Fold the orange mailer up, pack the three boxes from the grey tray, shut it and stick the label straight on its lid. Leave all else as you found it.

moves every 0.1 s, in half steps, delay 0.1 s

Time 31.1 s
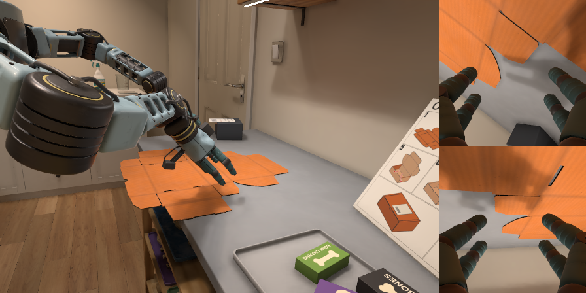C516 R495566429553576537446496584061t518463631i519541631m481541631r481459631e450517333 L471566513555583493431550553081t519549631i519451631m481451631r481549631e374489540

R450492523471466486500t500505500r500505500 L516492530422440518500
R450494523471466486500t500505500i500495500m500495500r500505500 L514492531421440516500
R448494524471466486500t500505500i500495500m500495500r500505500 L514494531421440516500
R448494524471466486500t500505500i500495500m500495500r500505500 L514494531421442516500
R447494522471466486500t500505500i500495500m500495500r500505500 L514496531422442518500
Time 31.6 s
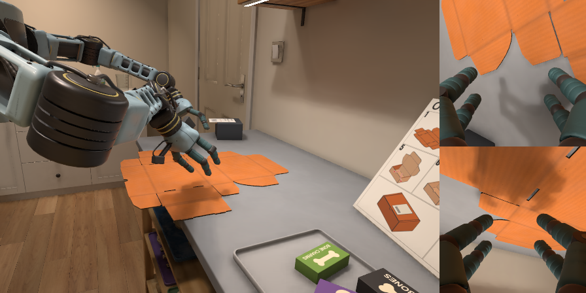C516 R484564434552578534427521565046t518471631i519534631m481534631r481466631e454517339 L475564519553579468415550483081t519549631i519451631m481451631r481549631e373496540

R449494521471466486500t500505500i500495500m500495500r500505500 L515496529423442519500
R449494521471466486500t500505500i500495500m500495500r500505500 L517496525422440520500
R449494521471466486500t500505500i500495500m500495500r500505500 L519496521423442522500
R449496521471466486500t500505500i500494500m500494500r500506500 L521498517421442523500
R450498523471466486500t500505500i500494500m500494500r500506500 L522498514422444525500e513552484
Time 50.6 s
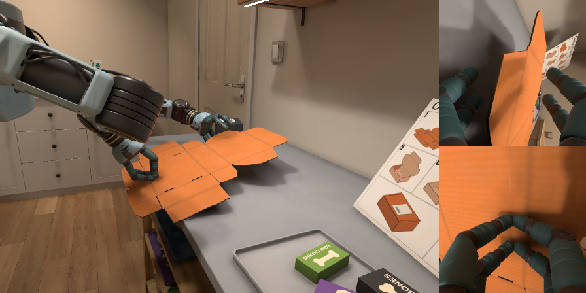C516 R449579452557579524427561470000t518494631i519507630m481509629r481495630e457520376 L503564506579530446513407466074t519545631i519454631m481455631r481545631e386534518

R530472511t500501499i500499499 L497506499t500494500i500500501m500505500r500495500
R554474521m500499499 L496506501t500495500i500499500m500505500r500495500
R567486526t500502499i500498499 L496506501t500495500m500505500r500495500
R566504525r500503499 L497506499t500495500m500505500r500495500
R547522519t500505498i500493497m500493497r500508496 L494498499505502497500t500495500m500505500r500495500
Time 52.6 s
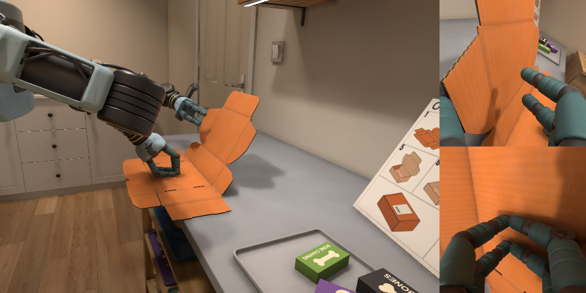C516 R463579458557579523427562470000t518491631i519503627m481503627r481492632e458518375 L482547493566526429438465430046t519516631i519453631m481457631r481519631e370535526

Rr500506497 L434488468532532458500t500496500m500501500r500495500
L432494469530532459500t500496500m500501500r500495500
Rt500502499i500506503 L435500470529530461500t500496500i500502501m500501500r500495500
Rr500505498 L441506471529526465500t500496500m500501500r500495500
Rm500507504 L447510473528520471500t500495500r500495500
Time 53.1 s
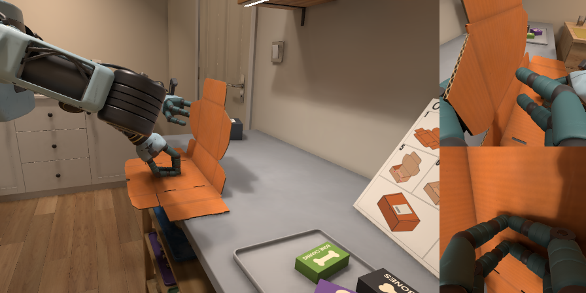C516 R463579458557579523427562470000t518491631i519502626m481503626r481492631e458518375 L469545487558525423420501440042t519510631i519452631m481456631r481512631e361537527

L454510476524516476500t500495500i500501500m500501500r500495500
L467508481519512482500i500501500r500495500
Rm500507503 L481506486512508489500t500498499i500507501m500507501r500495498
Lt500497497i500510500m500510500r500494496
R498508497500500500500 Lt500496498i500512501m500512500r500493497
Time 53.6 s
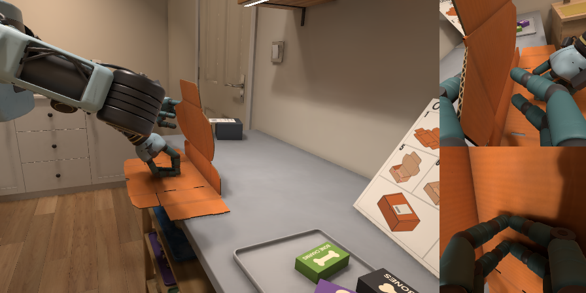C516 R463579458557579524427562470000t518491631i519503626m481504626r481492631e458518375 L460546484554528421416524451033t519504630i519454631m481458631r481505630e354537528

Lt500496499i500509500r500494498
Lt500496499i500507500m500509499r500494498
Ri500506503r500504498 Lt500495499i500508499m500510499r500494498
Lt500494498i500509498m500511498r500493497
Lt500494498i500509498m500512498r500492497
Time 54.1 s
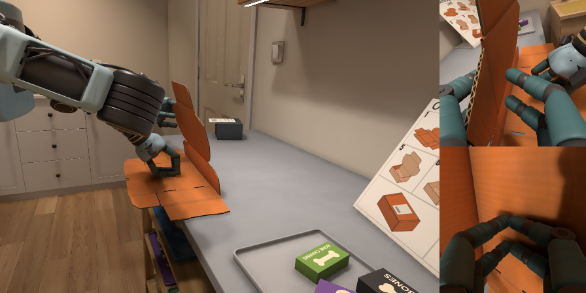C516 R463579458557579524427562470000t518491631i519503626m481504626r481492631e458518375 L460547483554529421416525452016t519499628i519466631m481466631r481497627e354537528

Lt500494498i500509498m500512498r500492497
Lt500495499i500509499m500512498r500492497
L499500498t500496498i500509498m500512497r500493497
L499502498502506496500t500496498i500508498m500515496
L497504499507512493500t500495497i500509498m500516496r500493496
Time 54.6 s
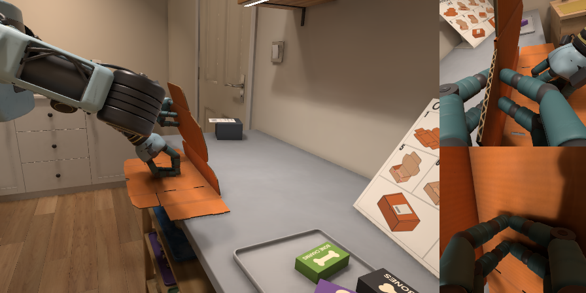C516 R463579458557579524427562470000t518491631i519503626m481504626r481492631e458518375 L460547483554529421416525452000t519492627i519477629m481474630r481489625e354537528

L482510495516516484500t500495497i500510497m500517495r500492495e502496503
L466518490523518477500t500494496i500511497m500518495r500491493e482494505
Rm500508503 L453526484527518472500t500494496i500513496m500518494r500489492
L447532483527518469500t500493496i500514496m500519494r500488491
L450536484527518469500t500493495i500515495m500521493r500487490
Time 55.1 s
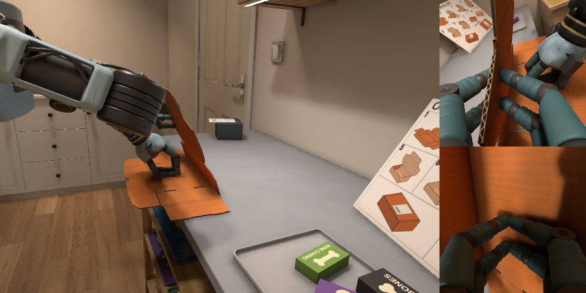C516 R463579458557579524427562470000t518491631i519503626m481504626r481492631e458518375 L456549482550531419416539463000t519491626i519477629m481475630r481489625e352536528

L454536486525518473500t500494496i500513496m500517495r500489491
L466528490520514479500t500498498i500505499m500507498r500495497
L480518492t500501500i500499500m500499500r500501500
Rt500502499 L499502498502502499500t500503500i500497500m500497500r500503500
L514488503492496510500t500505500i500495500m500496500r500505500
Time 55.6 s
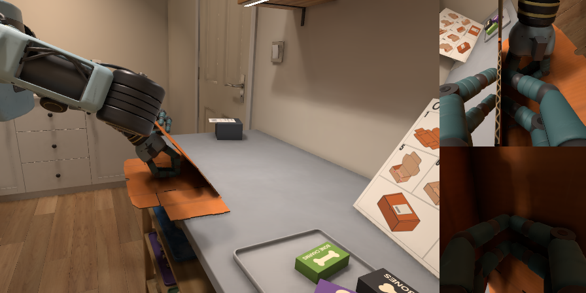C516 R463579458557579524427562470000t518491631i519503626m481504625r481492631e458518375 L448555480547535419422558479000t519493627i519477629m481474630r481490626e345537528

L532474507483490521500t500529502i500483501m500484500r500530503
L544466511476484529500t500539504i500467501m500468500r500541505
L559460515467480537500t500541504i500457498m500465500r500544505
L571460519462476543500t500527502i500461494m500479500r500531502
L580464525458474549500i500472492m500496500r500518500
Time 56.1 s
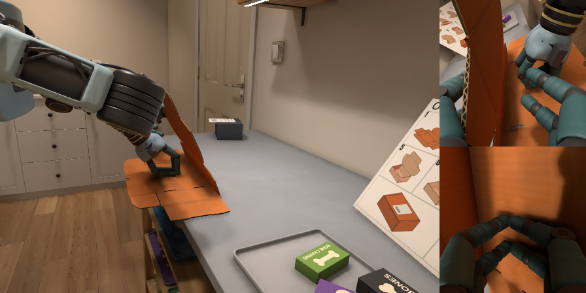C516 R463579458557579524427562470000t518491630i519503626m481504625r481492631e458518376 L455550482548531418415540465076t519534631i519441631m481443631r481530631e354537528

L586472526458474551500m500507500
L589478526458470551500i500494497m500510500
L587484530460468552500t500504500i500502502m500504500r500505500
L554490560473472538500i500511506m500505500
L512494599i500512507m500505500e508474519
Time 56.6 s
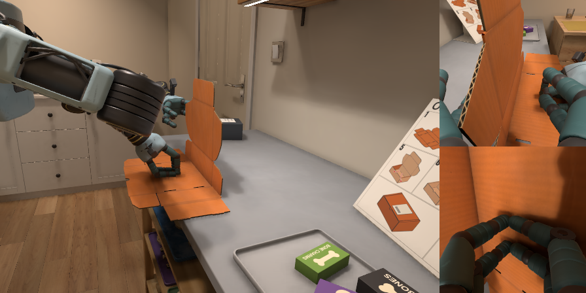C516 R463579458557579524427562470000t518491630i519503626m481504625r481492631e458518376 L473544488554526420418495444105t519544632i519422625m481448631r481543631e368536526

Ri500507503 L471498627500494510500i500510505
L448500631509506503500m500505500
L430504588528524505500t500493500i500514505m500510501r500489500
R498506497t500501500r500503499 L416506534548542506500t500481498i500532506m500527498r500471496
R497496495t500495501i500513504m500513505r500496500 L422510486562554501500t500501500i500503500m500501500r500501500
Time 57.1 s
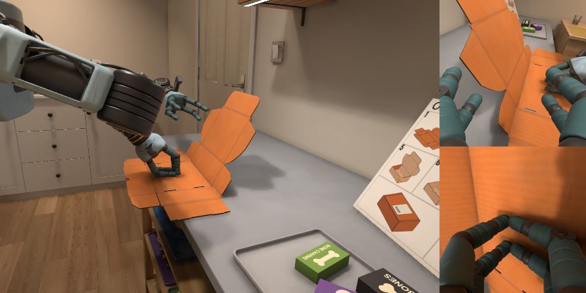C516 R463579458557579524427562470000t518491630i519503626m481504625r481492631e458518375 L468545509552531421419491443094t519545632i519435631m481454631r481544631e365530531

R494484495500502500500t500482502i500525505m500524506r500482502 L435512460567560495500i500504497m500494500r500509500
R489468491500504500500t500473501i500533505m500532505r500472501 L457512449566564483500i500497495m500487500
R484456487500506500500i500531503m500531503r500474500 L476512444563566475500i500503497
R475456478499506503500t500487499i500528502m500527502r500484499 L490510444560566468500i500508499
R468462471t500496499i500520500m500519500 L500510444557566463500t500489499i500513502m500516499r500484499
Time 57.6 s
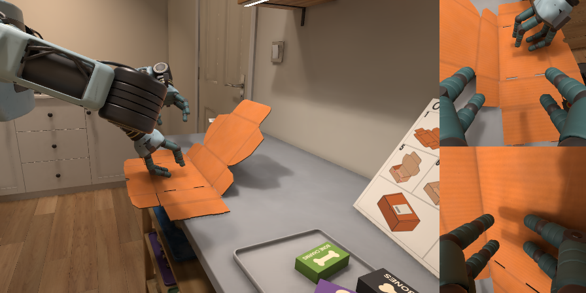C516 R461574457557579523427562472048t518465632i519530631m481531630r481468632e459516375 L455548503523566428403517485080t519545632i519449631m481455631r481545631e368523534

R461474461498502504500t500500499i500506500m500505500 L506510445556566461500t500500499i500503500m500499500r500501500
R456486458498502504500i500497500m500497500r500500499 L507510444553566461500i500501500
R455496453498502504500t500501500i500493500m500494500 L507510444553564461500t500506500i500498499
R454502454497502507500t500501500m500495500 L507510444553564461500
R454504454m500497500r500501500 L506512445553564461500
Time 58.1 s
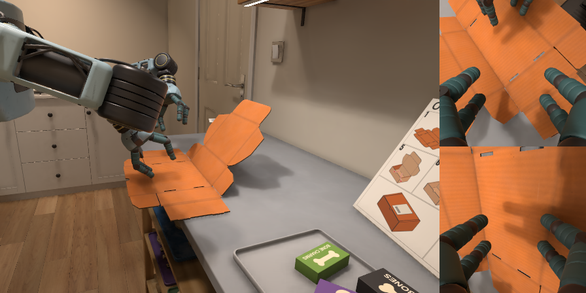C516 R453570449556580521425559472057t518464631i519538631m481538631r481464631e460516371 L456551492515585450416538540075t519545631i519454632m481455631r481545631e375522532

R454506454497500507500i500498500m500498500 L507512444553564461500
R454506454t500501500i500498500m500498500r500501500 L509518443556564461500e531492488
R454506454496500505500r500501500 L513524442557562463500e537492484
R454506454497500507500 L525548441561552475500
R454506454497500507500 L541572443561538487500
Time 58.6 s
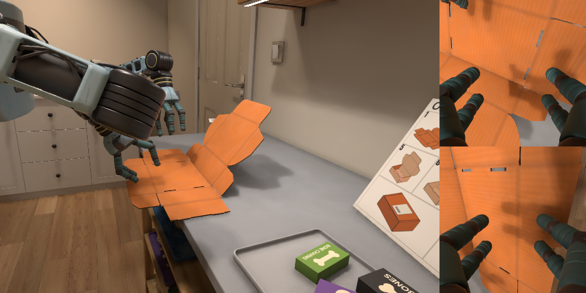C516 R444571440553583520422556471053t518465631i519535631m481535631r481465631e459518367 L459555482523595478455530584075t519546631i519454631m481454631r481545631e383521529

R459504458 L548586450555520496500
R466504465498500504500 L547582460546506502500
R478502479 L532558476531498503500
R488502489
hold
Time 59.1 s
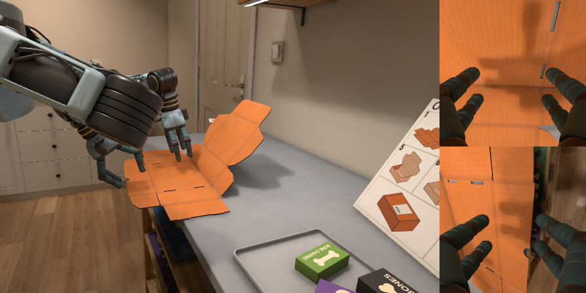C516 R438572433550584519421554471053t518465631i519534631m481535631r481465631e458520365 L467570474522597506466502594075t519546631i519454631m481454631r481546631e395523518

hold
hold
L499500498
R500514500 L499510498
R506544505501500497500 L500530500
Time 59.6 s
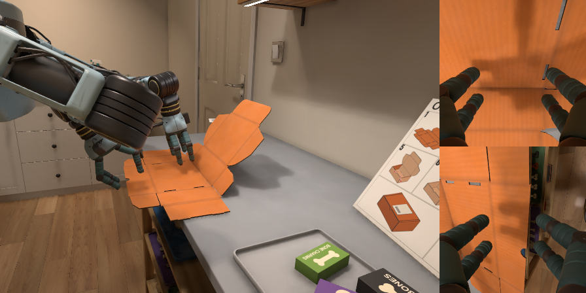C516 R437572433550585519421553471053t518465631i519534631m481535631r481465631e458520364 L468571474523597509465500594075t519546631i519454631m481454631r481546631e396523517

R518564512501500494500e495512503 L500544500
R539560517505500489500e497506502 L500546500
R543530516505500489500 L497534499
R532490512504500492500 L497520499
R519460506
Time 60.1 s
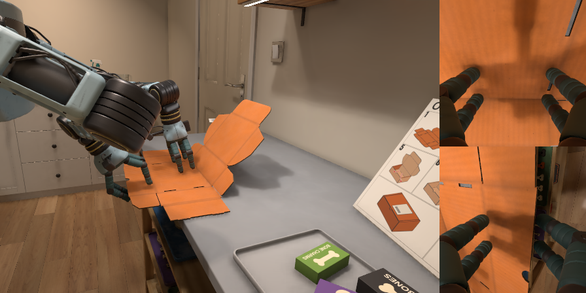C516 R443582435554582520423558472053t518465631i519534631m481535631r481465631e458521365 L468577474523597508465500594075t519546631i519454631m481454631r481546631e395525516

R515444507
R518440509
R528434512499500506500 L496516501500502500500
R539434514496500512500i500497500m500497500 L494516502500504500500
R552442515496500515500i500495500m500495501 L493516500
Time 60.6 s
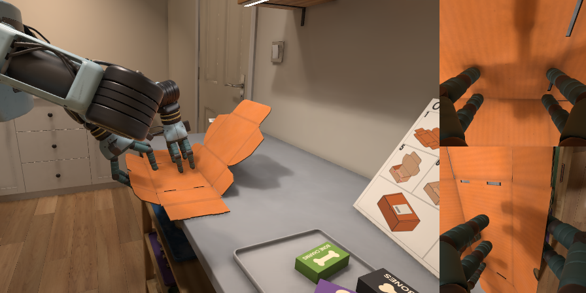C516 R446571437553582520423557472056t518465631i519538631m481538631r481465631e460517364 L468577474523597508465500594075t519546631i519455631m481454631r481546631e395525516

R562456515496498519500 L493516500500504500500i500499501
R571468514503494525500i500493500m500493500 L493516500500504500500t500500501
R575482514507492527500m500492500 L493516500500504500500
R576496511509492530500i500492500m500491500
R573506510509492530500i500492499m500491499
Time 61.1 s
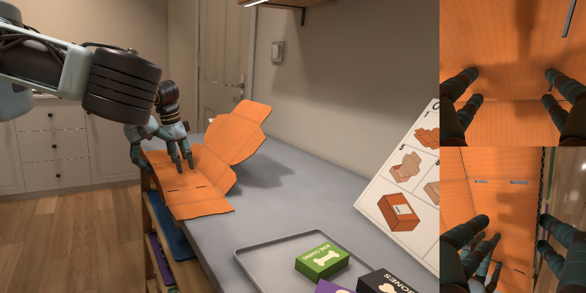C516 R460564440537591522415542468054t518465631i519536631m481537632r481465631e461509355 L468577473523597508467500595076t518545631i519453631m481454631r481546631e395525516

R564514512511494529500m500491499
R553518510509494523500i500493499 Lt501501501i500502500
R536516507507496517500
Rm500496499 Lt501502501i500503500
R508504502501500502500
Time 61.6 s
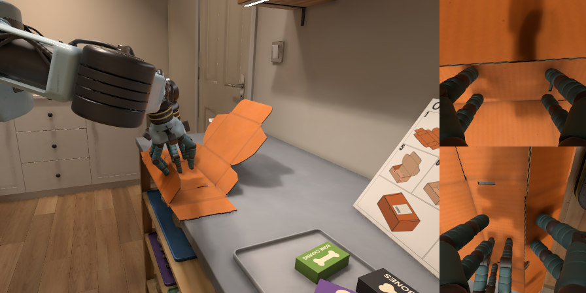C516 R469567441520594527410529467053t518465631i519535631m481530631r481465631e460509351 L468577473522597508468500595076t518545631i519453631m481454631r481546631e395525516

R492494498497500492500m500501500 Li500503501
R471484493495502482500m500504500 Lt502502500i500503501
R455482485494504480500t500495500i500499500m500511501r500495500
R451490468492504491500i500502500m500511500 Li500504501
R457502452491502508500t500491500i500508500m500513500r500490500
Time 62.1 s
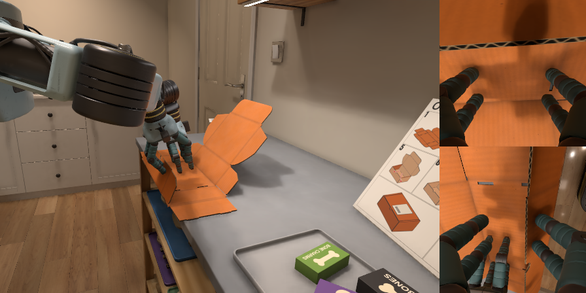C516 R464565440528593525412535468054t518463631i519534631m481534631r481464631e460508351 L468577473522597508468500595076t518545631i519453631m481454631r481546631e395525516

R471514437491500526500t500492500i500510500m500509500r500491500 Lt502502500
R484518431492498535500t500492500i500512500m500509500r500491500
R496520427496498537500t500488500i500516500m500512500r500488500
R505518426498498536500i500512500 Li500505501
R510520427497498531500 Li500505500
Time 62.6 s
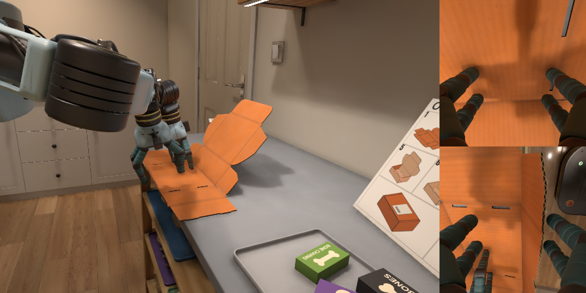C516 R460568425509597521407516466088t518448631i519552631m481551631r481449631e456507338 L468577473522597507469500595076t519546631i519453631m481454631r481546631e395525516

R513518430498500528500
R511514442499500523500
R508510455500500517500
Li500505501
R500502490
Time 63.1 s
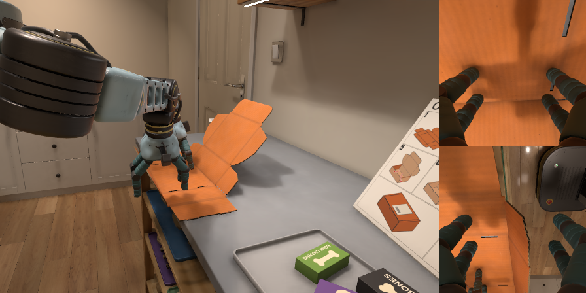C516 R462571414494598521406501466093t518446631i519554631m481554631r481446631e451506329 L468577473522597508469500595076t519546631i519454631m481454631r481546631e395525516

R499500498498500501500
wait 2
Lt502501500
hold
R499500506 Li500506501
hold
R499500506
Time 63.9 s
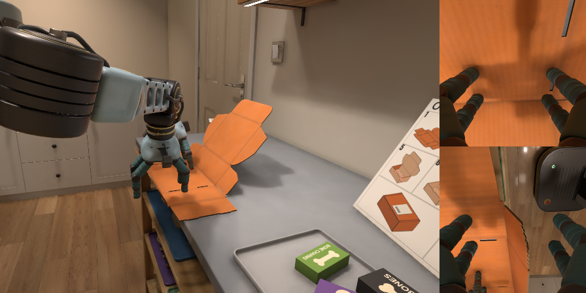C516 R462571413493598520406500466093t518446631i519554631m481554631r481446631e451506328 L468577473522597507469500595076t519546631i519453631m481454631r481546631e395525516

Lt501500501
hold
hold
R491504516497498495500 L499502506499490498500
R483508531492498489500e521506537 L503490508499482498500i500507501
R471514549487498482500e532512563 L506488508t501500500
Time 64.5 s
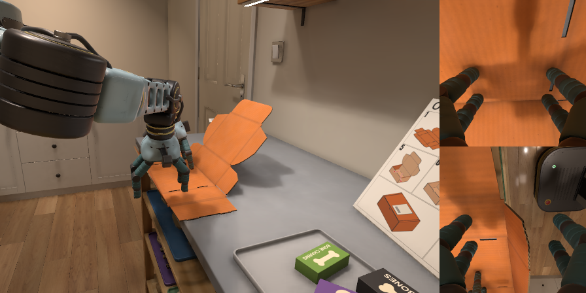C516 R462572414494598519406501465093t518445631i519554631m481554631r481446631e451506329 L468577473522597508467500594075t519546631i519455631m481454631r481546631e395525516

R462516561484496477500e538514583
R454518566482496474500 Lt499500500i500497500
R451520563482496474500 L497496499500498500500t499500500i500495500
R445528540486498480500 Li500495499
R440534512
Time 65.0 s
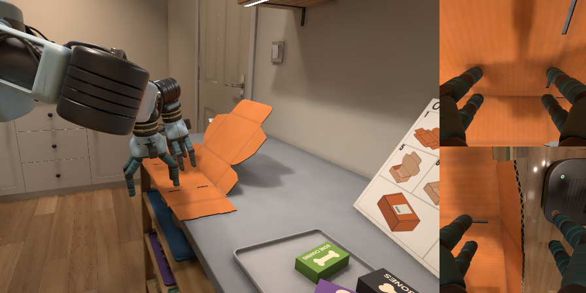C516 R453576427511599506408512462093t518445631i519554631m481554631r481446631e459511349 L469576474522597509461500592074t519546631i519456632m481454631r481546631e396525516

R443526496 L496498498502502499500
R454514490501504497500 L495498496502504499500
R467506494 L494498495500506500500
R477502499500506500500 L493500497500506500500
R486500500
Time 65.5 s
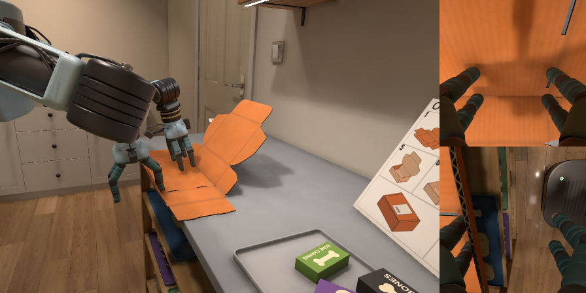C516 R445580426513599505408514464093t518445631i519554631m481554631r481446631e459514351 L468576473522597509463500593075t519546631i519455631m481454631r481546631e396525516

R494498502 L496502498
R509488506 L496514498
R527476508501500502500 L496524498
R549466493505500507500 L497524499
R564464473510500515500
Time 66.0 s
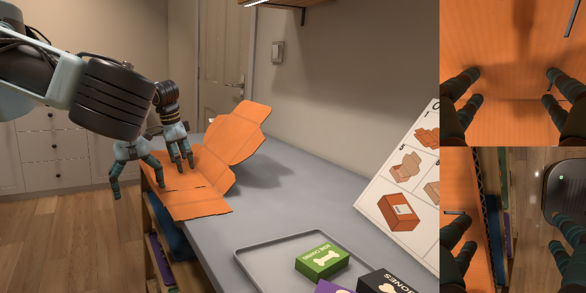C516 R448577427512599506407513465093t518445631i519554631m481554631r481446631e459512350 L468577473523597509464500593075t519547631i519455631m481454631r481546631e395526516

R571470448516498523500 Lt500499500
R572478435520498525500
R564482434519498523500 Li500499501
R551486443516500520500 Lt500498500
R533490463512500514500
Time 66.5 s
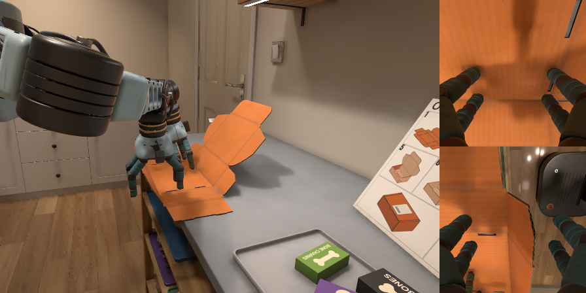C516 R461572415496598517407502465093t518445631i519554631m481554631r481446631e453507331 L468577473522597509464500593076t519547631i519455631m481454631r481546631e395526515

hold
R507498495 Li500498501
Lt500497501
hold
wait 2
Li500498501
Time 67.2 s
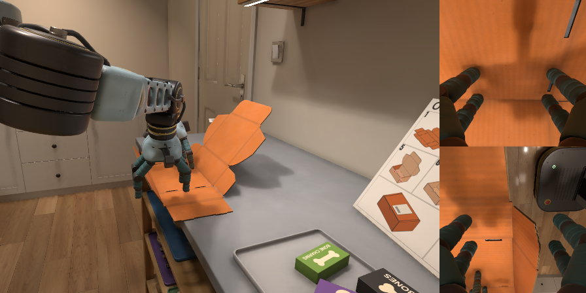C516 R463571413493598520406500465093t518445631i519554631m481554631r481446631e451506328 L468577473522597508464500593075t518546631i519455631m481454631r481546631e395526516

R499502498 Lt500497501
R499502498498500501500
hold
R500500500
Lt500496501
hold
Li500497501
R527502508503498501500
R576506522506498501500
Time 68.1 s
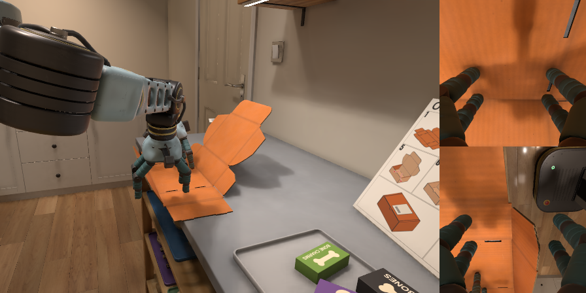C516 R463571413492598520407500465093t518445631i519554631m481554631r481446631e451506329 L468577473522597508464500593075t518546631i519454631m481454631r481546631e395526515

R603508543509498503500 Lt501498500i500499500m500501500r500499500
R593508564509498503500e534510566 Lt500496500i500506500m500507500r500493500
R555506576511500502500 Lt500492500i500512500m500512500r500488500
R516504579511500502500m500497501 Lt500490500i500514500m500514500r500486500
R499502552514502503500 Lt500491500i500510500m500506500r500494500
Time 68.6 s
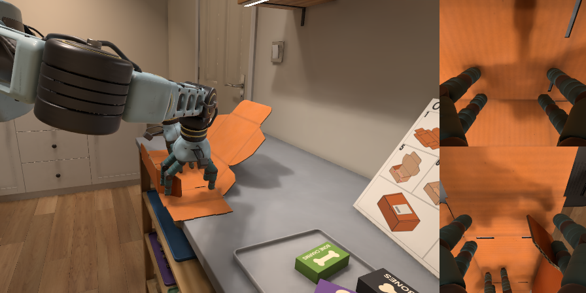C516 R478573423489596525407499463093t518445631i519554631m481557630r481446631e456508338 L468577473522597508464500593074t518546631i519456631m481461631r481539631e395526516

R503502498518502505500m500496501 Lt500494500i500507500m500499500r500501500
R519500450521502505500m500496501 Lt500496500i500505500m500494500r500506500
R535500420522502507500m500497501 Li500504501m500493500r500507500
R544498413522502507500 Lt500498501i500503501m500494500r500506500
R548498415520500508500m500501500 Li500502501
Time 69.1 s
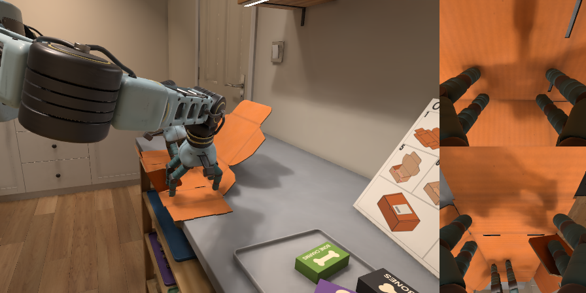C516 R481573419485592537407500463093t518445631i519554631m481553632r481446631e454509335 L468577473522597508464500593074t518545630i519455631m481461631r481539631e395526515

R568498436520500508500 Lt500498501m500497500r500503500
R600498472520500508500 Li500501501m500497500r500503500
R626500513517500507500e540516579 Lt500499501
R635500547e559514627
R600500577 Lt501499500
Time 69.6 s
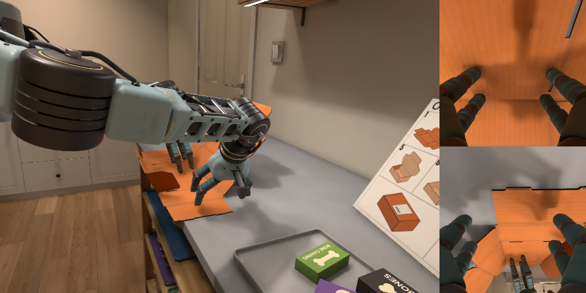C516 R502573413479584550407499463093t518445631i519554631m481554631r481446631e455511339 L468577473522597509464500593074t518546631i519456631m481457631r481543631e395526515

R531500605502502499500 Li500500501
R463502584498494497500
R417502524494478495500 Lt500499500
R395502478487466492500
R387502467478464486500e485480440
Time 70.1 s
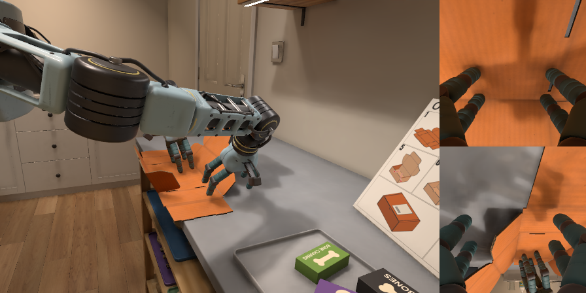C516 R500573424477585548410500457093t518445631i519554631m481554631r481446631e458512348 L468577473522597508464500593074t518545631i519455631m481456631r481544631e395526516

R390504489471474483500 Lm500499500r500501500
R400508518466494482500
R415510549467514484500 Li500499500
R427510580471532486500r500503501
R440510595476536490500r500504501
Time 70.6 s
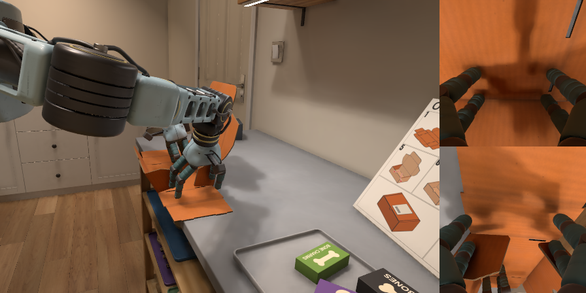C516 R481574424485595528413500451093t518445631i519554631m481554631r481443630e457509340 L468577473522597508464501593074t518546631i519456631m481456632r481544632e395526516

R451506597480526492500r500504501
R466504577485512493500
R479502551
R497500507499500498500m500500499
R515498458507500503500r500499500e492492457
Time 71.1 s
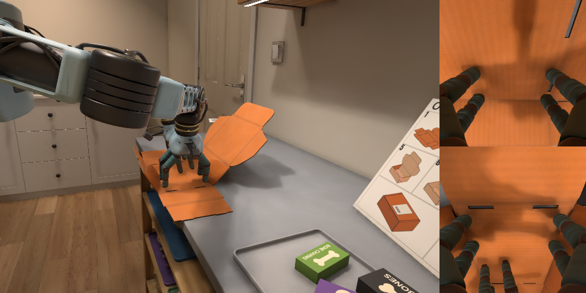C516 R473576439493598518407500463093t518445631i519554631m481554631r481448632e461510355 L468577473522597508464500593074t518545630i519455630m481456632r481544632e395526515

R533496414515500507500r500498500e480488412
R544492382524500510500m500501500
R543492390524500510500m500502500r500497499
R529494426m500501500
hold
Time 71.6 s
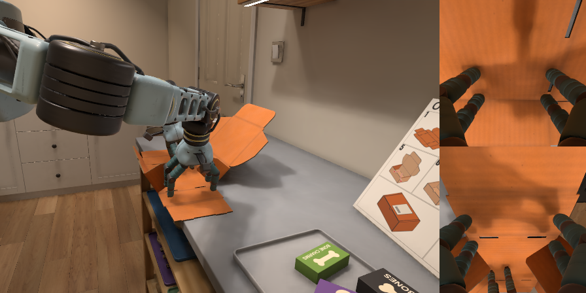C516 R480574421488594531407500463093t518445631i519554631m481555631r481446631e455508336 L468577473522597508464500593074t518546631i519456630m481456632r481544632e395526516

hold
R500500500500500500500
hold
hold
hold
R492494467495502482500t500505500i500495500m500494500r500506500
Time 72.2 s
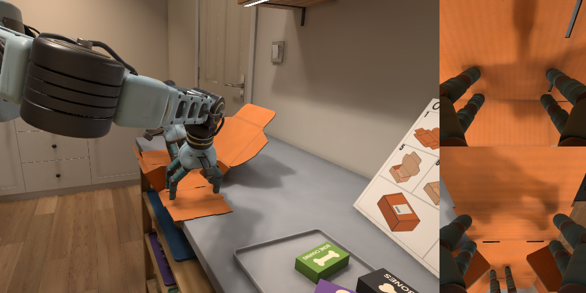C516 R481574420487594532407500463093t518445631i519554631m481555631r481445631e454508335 L468577473522597508464500593074t518546630i519455630m481456632r481544632e395526515

R485490433489504464500
R477486407486506449500t500505500i500495500
R475492401483506441500t500503501i500494501m500494501r500506501
R478524398484510431500t500511501i500484501m500483501r500517501
R487554407486514424500t500503500i500495500m500494500r500506500
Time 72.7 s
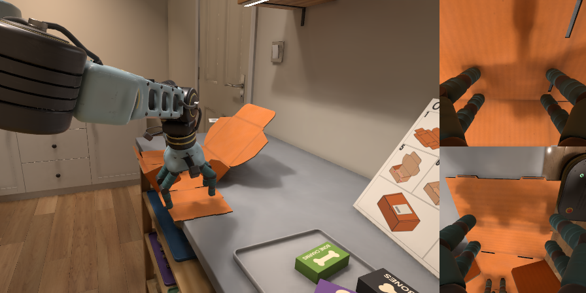C516 R479573406512596526409520465083t518451631i519549631m481549631r481451631e447504322 L468577473522597508464500593074t518546630i519455630m481456632r481544632e395526515

R509564443499512428500t500511499i500484499m500484499r500516499
R528552481508506438500t500499499i500499499m500499499r500501499
R527518501510502459500i500504500m500505500r500495500
R513480505t500499500i500505500m500506500r500494500
R501450502
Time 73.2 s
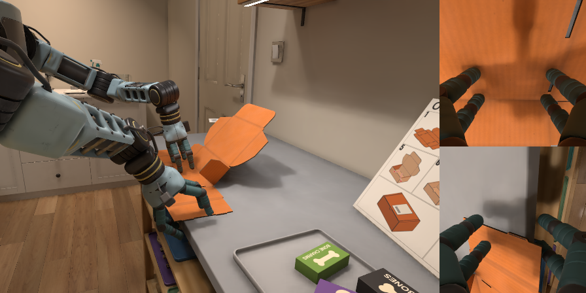C516 R482582395554581522424558471065t518457631i519538631m481537631r481462631e439506315 L468577473522597508464500593074t518546630i519455630m481456632r481544632e395526515

R497434499503496498500t500505500i500498500m500498500r500502500
R498434501518482509500t500507500i500489499m500488499r500512499
R499438503536466521500t500515498i500476496m500475496r500525496
R498438508550458526500t500522496i500464490m500462490r500537490
R500436517554456526500t500520495i500469490m500467489r500531490
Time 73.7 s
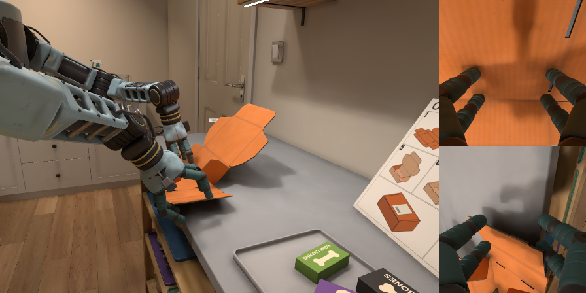C516 R481571395551580533426560470052t518465631i519533631m481534631r481468631e433500309 L468577473522597508464500593074t518546630i519455630m481456632r481544632e395526515

R499434527551464521500t500494501i500512502m500512502r500487502
R500434534541472518500m500519503r500480504
R491432547521486520500m500523503r500475504
R481436564500496524500m500517501r500486502
R474442579477506530500r500497500
